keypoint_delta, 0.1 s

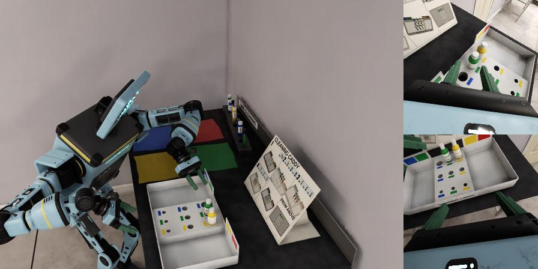R -291 1063 1085, 76 63 13, 17 0 -98, 110. L -26 1064 1298, 53 57 -63, -77 1 -64, 46. Base. Camera 1216, -1 53 85, 100 2 0

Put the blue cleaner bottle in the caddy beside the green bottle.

R500500500500500500500500500 L506490541506501504503502507 B500500500
